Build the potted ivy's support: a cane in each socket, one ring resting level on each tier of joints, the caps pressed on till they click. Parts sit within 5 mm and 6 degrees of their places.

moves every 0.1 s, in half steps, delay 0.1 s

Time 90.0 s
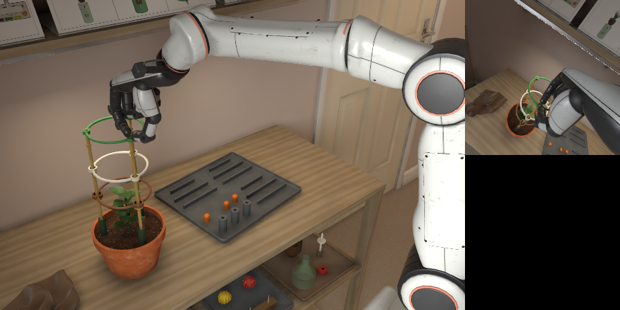C531 R444620471485599494427493568001t524548655i526578658m509564590r486560580l469559573e570560403

R502518500
R502520500500500502500
R502518500
R504514499
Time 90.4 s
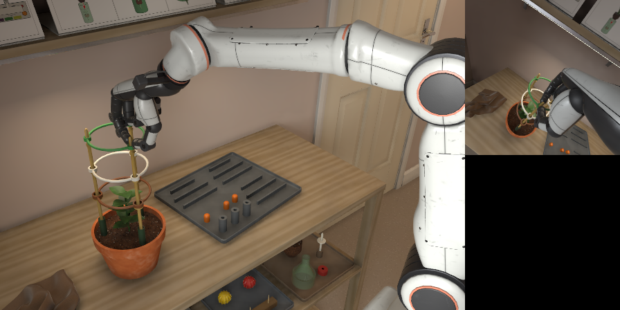C531 R444625471484599495427491568001t524548655i526578658m509564590r486560580l469559573e571560403

R504508499
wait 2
Rt500503499i500497499
Rt501500500i500499500
Rt500499500i500501500
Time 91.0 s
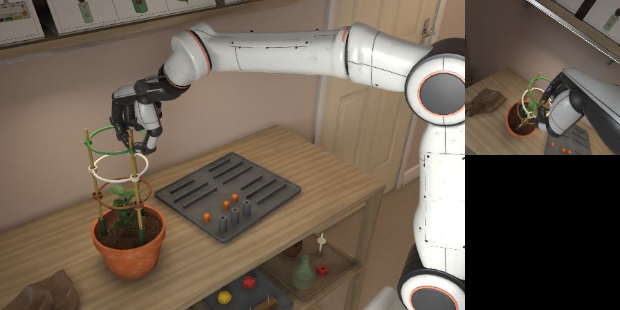C531 R444626471484599495427491568001t524548655i526578658m509564590r486560580l469559573e571560403

Rt500498500i500502500
Rt500497500i500503500
Rt500494499i499510499m500501504r500498505l500500503
Rt499489501i498514499m500498510l500499505
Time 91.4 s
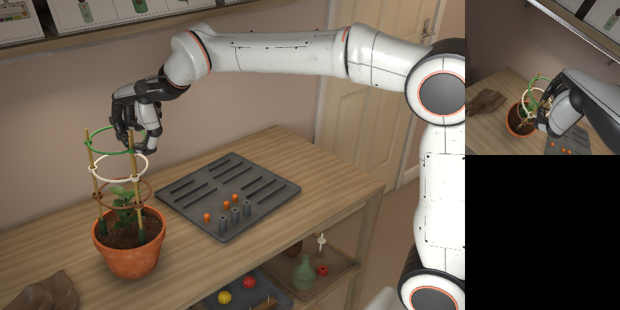C531 R444626471484599495427491568005t524546655i526580658m509564590r486560580l469559573e571560403

Rt499488501i498516499m500497511r501496507l502496506
Rt499492501m500498510r500499508l501497507
Rt500499499l500500504
Rm500501503r499501505l500501504
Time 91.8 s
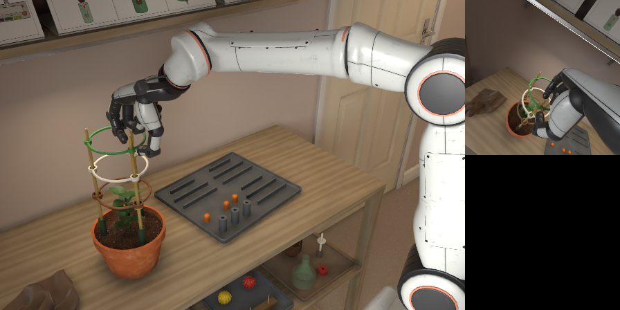C531 R444626471484599495427491568024t523534656i524597656m509561603r486557590l470555581e571560403

Rm500500502r500500503l501500503
R504490501l501500502
R506476500l501499501
R511464503
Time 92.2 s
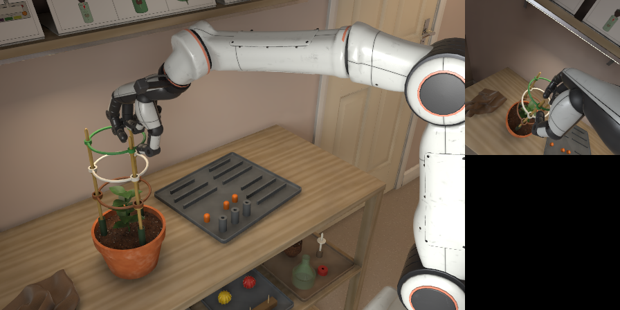C531 R444625471484599495427491568022t524536655i524598656m509562605r486557594l470556584e571560403

R518462508500504500500
R532476519502510500500
R548496535504520499500
R562520548503526497500
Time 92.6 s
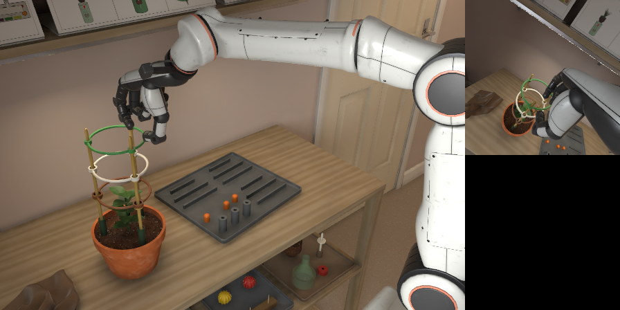C531 R449619474483599497431490572022t524536655i524598656m509562605r486557594l470555584e573559402

R568536557503530497500
R565552560503532495500
R555568556502530493500
R542580551502528491500
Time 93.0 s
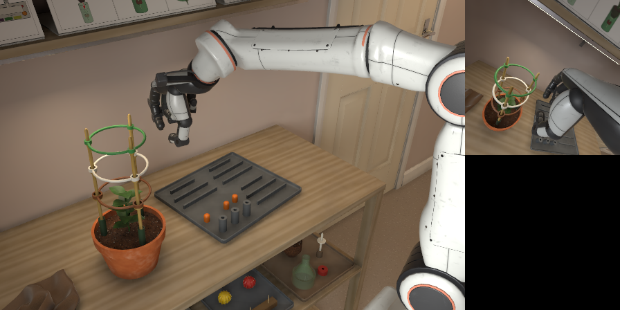C531 R462628486485599502449491585022t524536655i524598656m509562605r486557594l470555584e577559400

R535586549504526491500
R530590546504522491500
R530592544504520493500
R527596543504518493500
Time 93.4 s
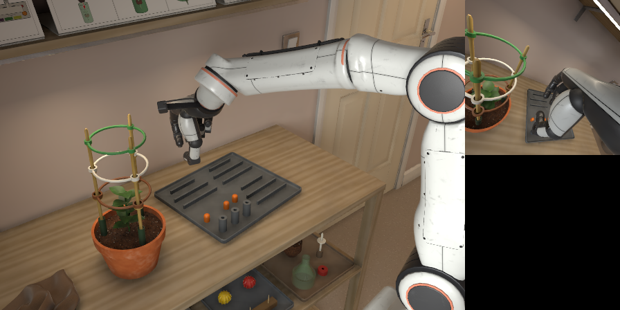C531 R470647497492600505465492593022t524536655i524598656m509562605r486557594l470555584e572559404

R523594542502518493500
R520594540503516495500
R520598540503516495500
R520596538503514497500
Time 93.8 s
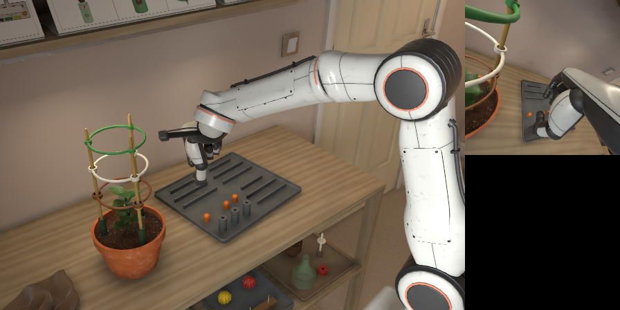C531 R475668507497600507477493597022t524536655i524598656m509562605r486557594l470555584e564562411

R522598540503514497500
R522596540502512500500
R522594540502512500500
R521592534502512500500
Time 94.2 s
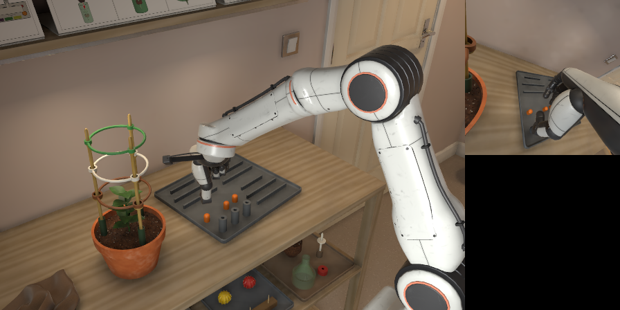C531 R479689516499600507486493599022t524536655i524598656m509562605r486557594l470555584e554568421

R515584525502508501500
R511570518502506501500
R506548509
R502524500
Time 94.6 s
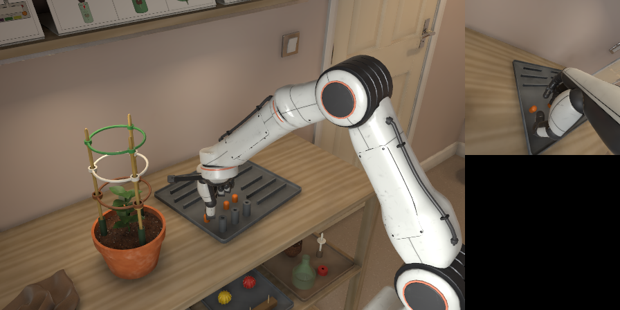C531 R482706521500600508492492599022t524536655i524598656m509562605r486557594l470555584e547575430

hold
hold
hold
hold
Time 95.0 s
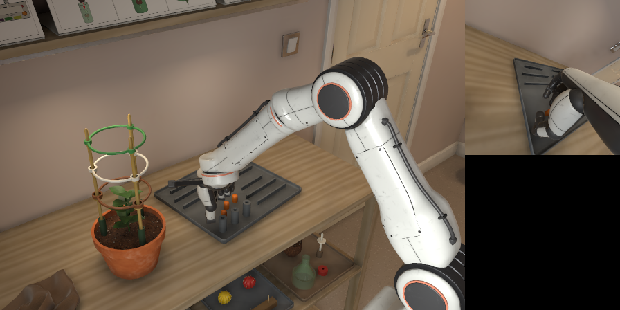C531 R482708521499600508492492599022t524536655i524598656m509562605r486557594l470555584e546577431

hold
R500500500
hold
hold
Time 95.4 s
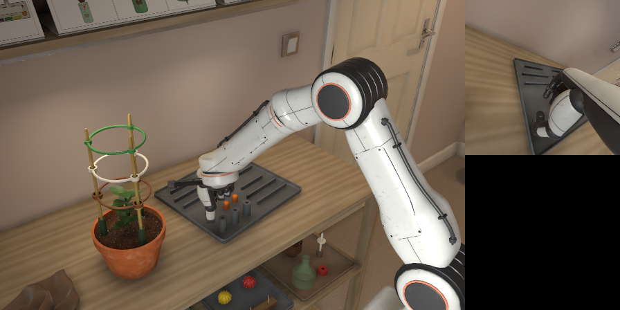C531 R482708521500600508492492599022t524536655i524598656m509562605r486557594l470555584e545577431

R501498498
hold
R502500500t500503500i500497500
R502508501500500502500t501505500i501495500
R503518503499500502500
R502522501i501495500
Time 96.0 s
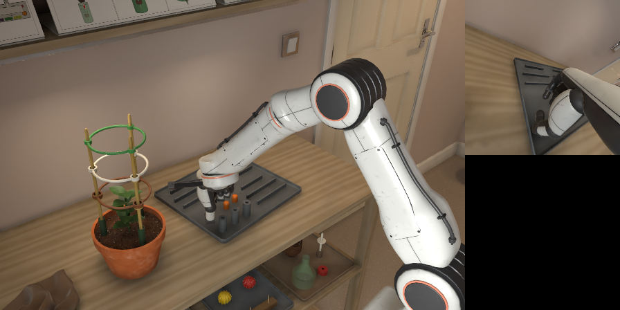C531 R482710521499600508492492599017t524539655i524594656m509562605r486557594l470555584e545577432

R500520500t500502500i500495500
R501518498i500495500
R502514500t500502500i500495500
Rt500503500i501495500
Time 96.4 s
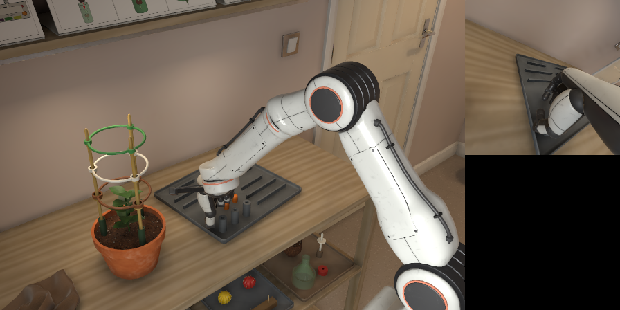C531 R481714521499600508492492599012t524542655i525589657m509561605r486557594l470555584e543579434

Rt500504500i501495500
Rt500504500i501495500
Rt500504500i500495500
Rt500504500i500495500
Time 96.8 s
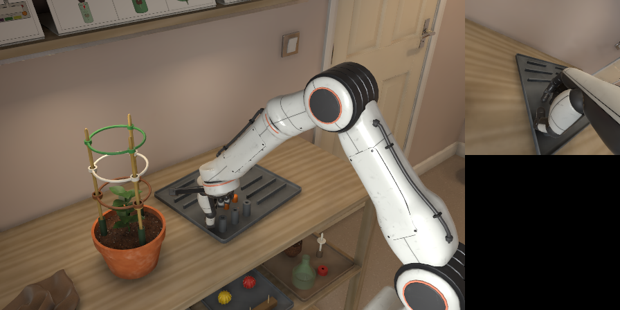C531 R481715522499600508492492599005t525546655i526583657m509561605r486557594l470555584e543580434

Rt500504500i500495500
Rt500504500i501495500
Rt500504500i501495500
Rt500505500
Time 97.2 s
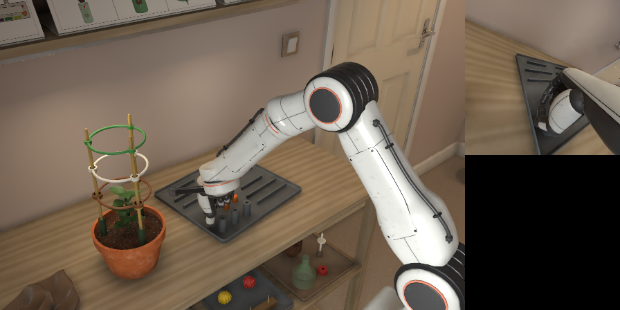C531 R481715522499600508492492599000t525551655i526577657m509561605r486557594l470555584e543580434

R502496500t500500499i499506499
R502484500t500493499i498513499
R501470498t500486500i498517500
R503454497t499484502i498516500
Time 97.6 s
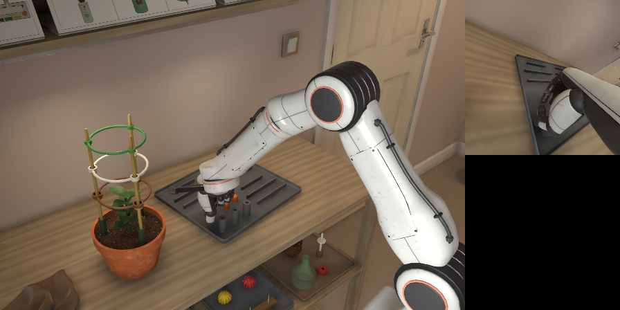C531 R481713522499600508492492599002t525549654i526584656m509562606r486557594l470555584e544579434

R507450496
R507466496
R507492494t500499499
R505510497t500500498
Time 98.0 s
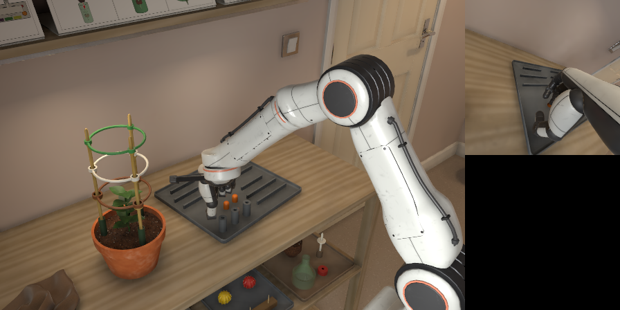C531 R482705521498600508492492599022t523536656i524597656m509562605r486557594l470555584e547575430

R503518497
R503514497
hold
hold
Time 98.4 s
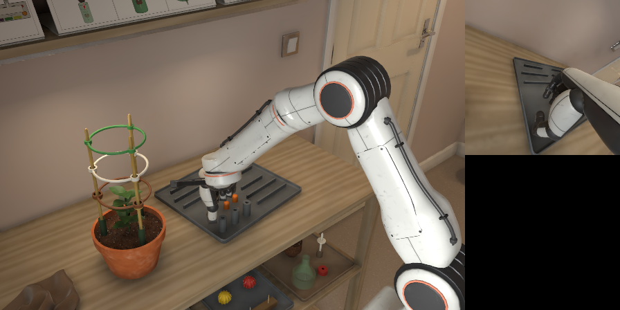C531 R483708520499600508492492599022t524536654i524597656m509562605r486557594l470555584e546576431

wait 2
R500498494
R499498488500502500500
R499498488
hold
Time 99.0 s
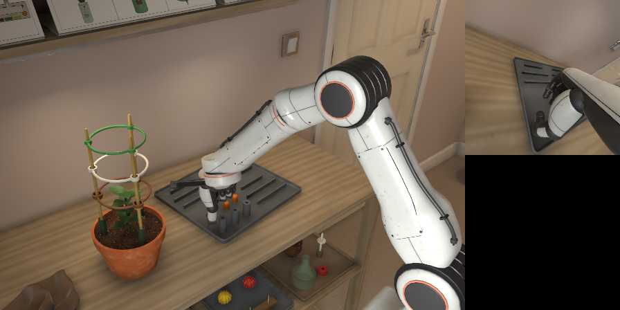C531 R483708519499600508493492599022t524536654i524597656m509562605r486557594l470555584e546576430

hold
hold
R501506496t501505500i500495500
R500512492502498500500
R502522491
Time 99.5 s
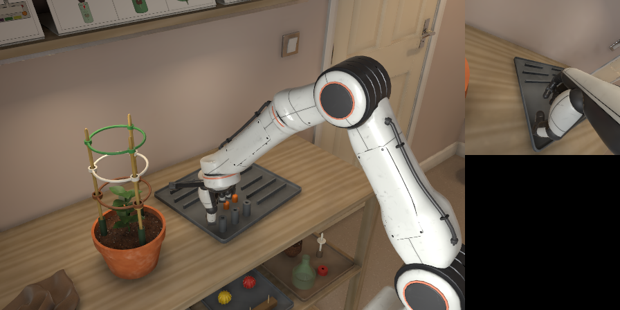C531 R482708518499600508493492599021t524537654i524596656m509562605r486557594l470555584e546576430

R501528496t500502500i500495500
R501526498i501495500
R502516500t500501500i501495500
R502504500t500503500i501495500
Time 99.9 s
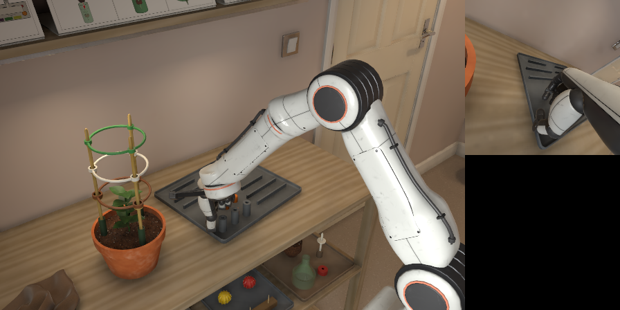C531 R482714517499600508492492599013t524541654i525590656m509561605r486557594l470555584e544578432

Rt500504500i500495500
Rt500504500i500495500
Rt500504500i500495500
Rt500503500i501495500
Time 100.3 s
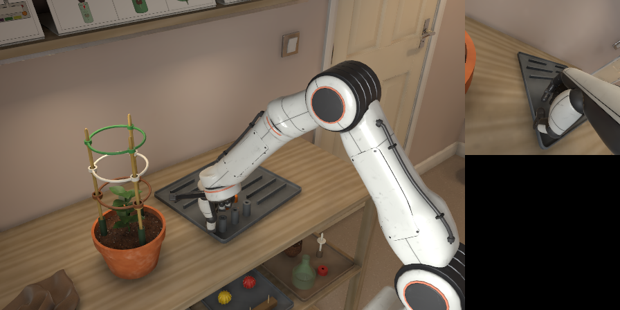C531 R482715517499600509492491599007t525545654i525584657m509561605r486557594l470555584e543578432

Rt500504500i501495500
Rt500504500i501495500
Rt500504500i500495500
Rt500504500i500495500
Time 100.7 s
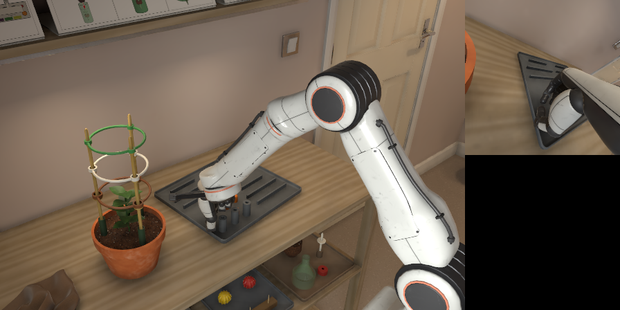C531 R482715517499600509492491599000t525549655i526578657m509561605r486557594l470555584e543578432

R502496500t500499500i499507500
R502484500t500493500i499513500
R502468501t500487500i498518500
R500450510500502500500t499486502i498515500
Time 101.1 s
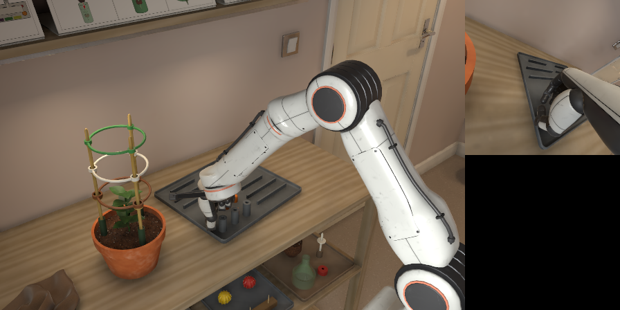C531 R482714517499600509492491599001t525550655i526582657m509562605r486557594l470555584e544578431

R501438520498504500500
R506438533498506500500t499495500
R516448546500510500500
R534468562500512500500
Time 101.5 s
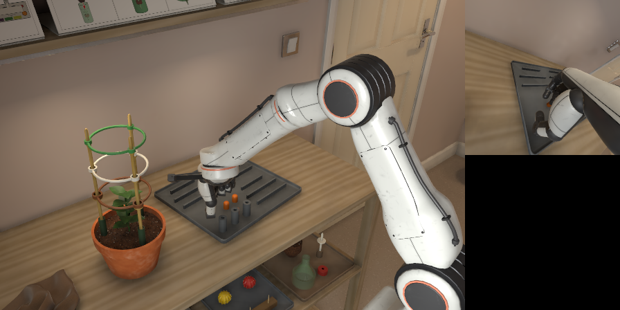C531 R483702522499600508495492600022t523536656i524597657m509562605r486557594l470555584e548574429

R555490571500512500500
R568506574500512500500
R571516569500512500500
R559526555502510500500
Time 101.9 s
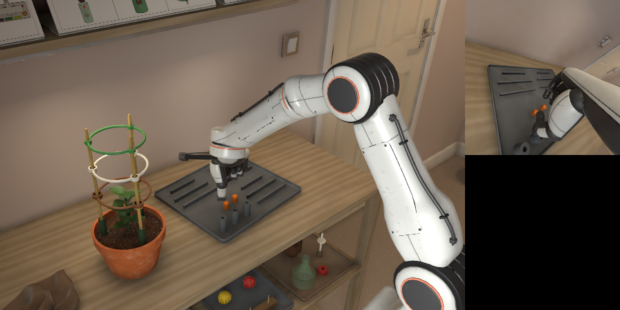C531 R493699536500600507504493600023t523535655i524597657m509562605r486557594l470555584e551576435

R543534539502508500500
R521534519
R508526506
R501512498
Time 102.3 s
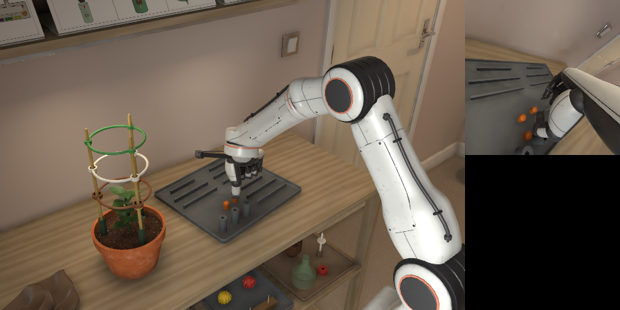C531 R503706545500600507510493599023t523535655i524597657m509562605r486557594l470555584e552580442

hold
hold
hold
R500512500t501509500i500494500
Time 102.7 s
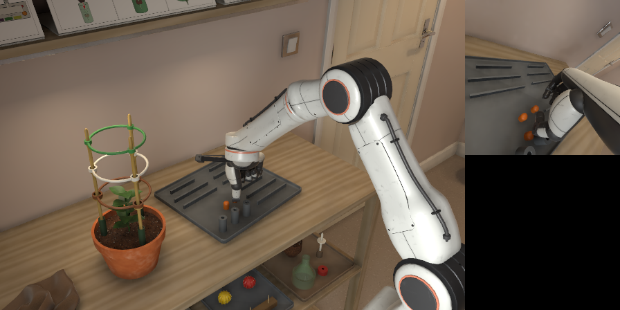C531 R503708545500600508510492599023t523535655i524597657m509562605r486557594l470555584e551580442

R500524500
R501528498502500500500i501494500
R501522498t500501499i501494499
R501518498i501494500
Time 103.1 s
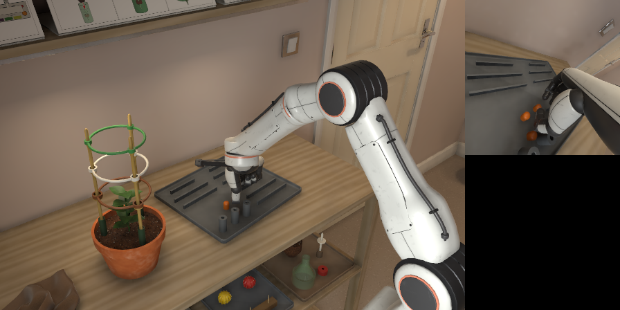C531 R503712546501600508510492599012t524544655i524592657m509562605r486557594l470555584e550582444

R500512500t500500499i500495500
Rt500502500i500495500
Rt501503501i501495500
Rt501504501i501495500
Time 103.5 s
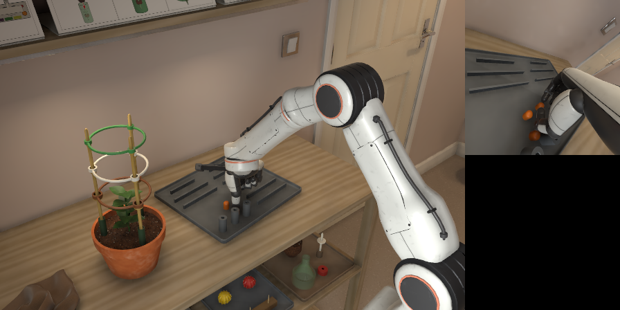C531 R502715546501600508509492599007t524545654i525585657m509561605r486557594l470555584e549584445

Rt500504501i501495500
Rt500499500i500499500
Rt500502498i500497498m500500499r500500499l500500499
R501496498t501506497i501494496m500500496r500500496l500500497
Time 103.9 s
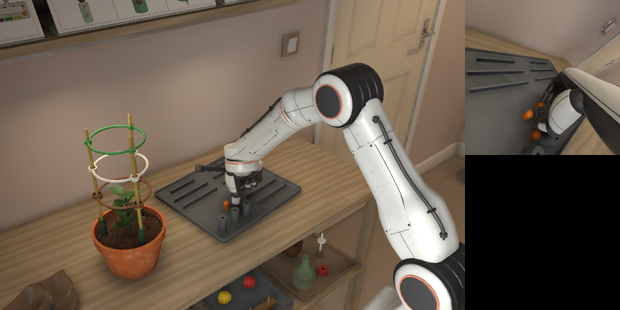C531 R503715546501600508510492599003t524547655i526581658m509561605r486557594l470555584e549584445

R501480498t501509496i501492495m500499495l501500496
R500460498m500500495r500500496l501501496
R494436493t501509497i502492497m500500495r500500496l501501496
R486422485m500500495r500500496
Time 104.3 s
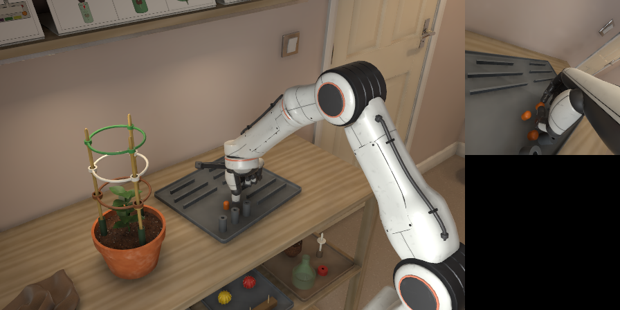C531 R502711545501600509509491599001t525548654i526580656m509561600r486557590l470556580e550582443

R470414470498496500500i502491496m500500496r500501496l500501497
R459416459498494500500m500500496r500501496l500501497
R453416454498494500500m500500496r500501496l500501497
R453416452496494501500m500500496r499501496l500501497
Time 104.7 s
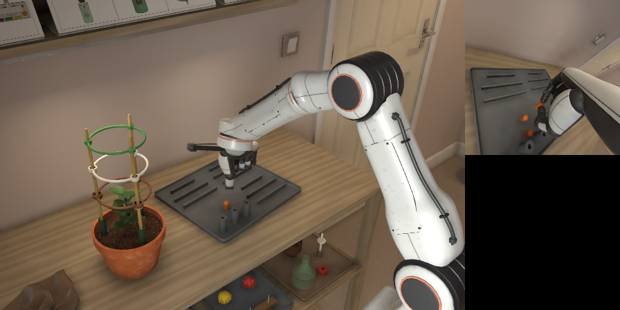C531 R496693540500600509507491599001t525549654i527580657m509561595r486558585l470557576e553574434

R451414451496494501500
R451416452498494500500m500502498r499502498l500501498
R451414452498494500500
R451412451496494501500
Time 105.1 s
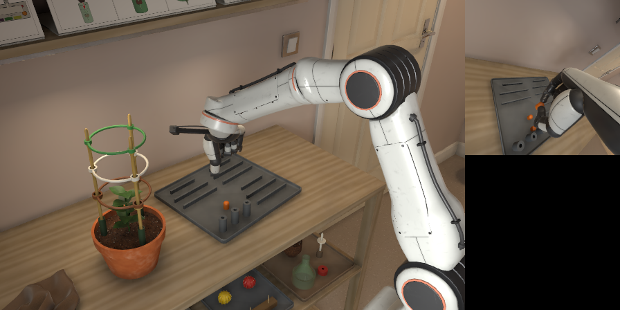C531 R485675529499600508503492600001t525549654i527580657m509562591r486559581l469558573e556569425

R451414451496494501500m500501499r500502499
R451416452496494501500
R449414451496494501500
R451416452496494501500
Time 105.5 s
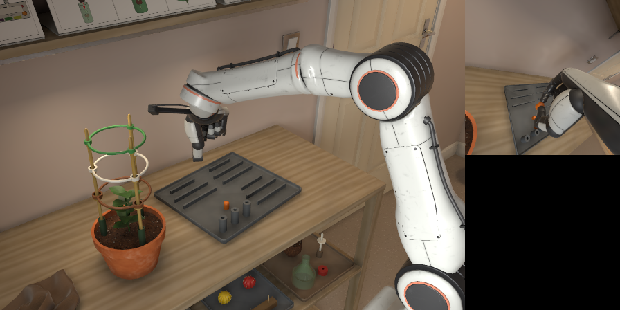C531 R474657519498600507499493600002t525549654i527580657m509564589r486561580l469559572e557566418

R451416452496494501500
R451416452498494500500
R449412453499494502500
R448412455497494503500
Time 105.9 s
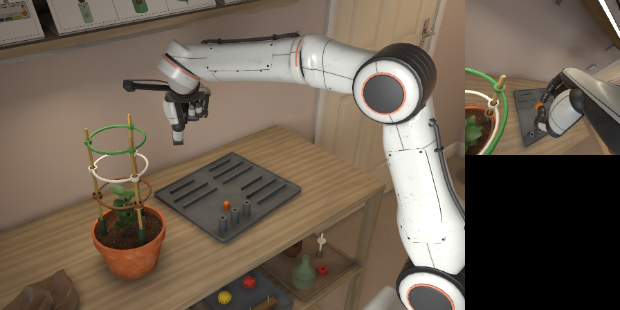C531 R463639508497600506495494600002t525549654i527580657m509564589r486561580l469559572e557565414

R446414458496494501500
R445418462498494500500
R446424472498494500500
R446432481498494500500
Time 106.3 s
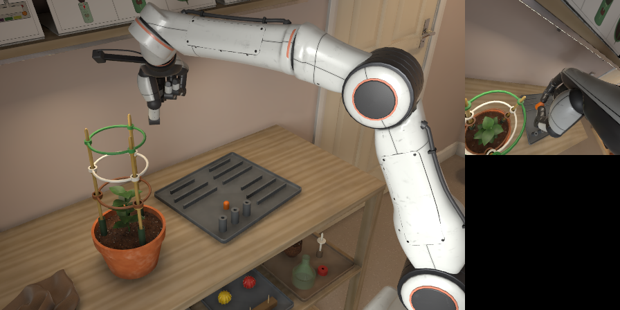C531 R451621499496600505491495599002t525549654i527580657m509564589r486561580l469559572e552567413

R452454489
R466478496499498502500
R482502500499498502500
R494516501
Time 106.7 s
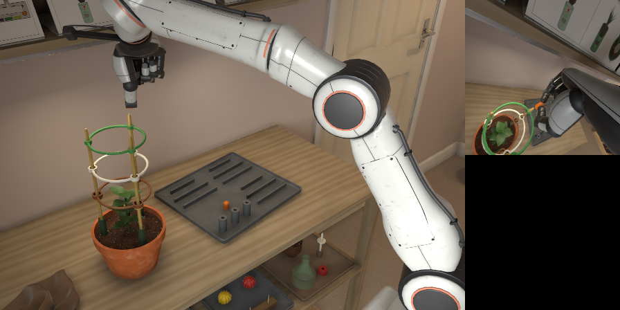C531 R440611496496600503488496599002t525549654i527580657m509564589r486561580l469559572e542573416

R502514500
hold
hold
hold
